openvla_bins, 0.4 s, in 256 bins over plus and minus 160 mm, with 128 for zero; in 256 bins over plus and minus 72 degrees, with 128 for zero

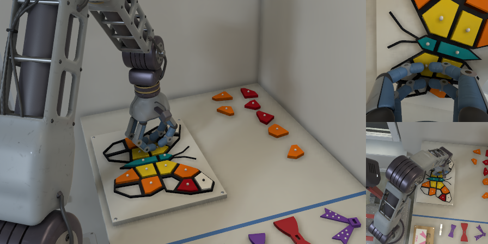R -74 58 1149, 5 85 53, -82 34 -46, 8, tips 18 -13 130, 18 11 130, -18 10 130, -18 -10 130. Base. Camera 1468, -5 -85 -52

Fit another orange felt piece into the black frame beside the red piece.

131 121 128 128 128 128 28 128 128 128 128 128 128 128 128 128 128 128 128 128 128 128
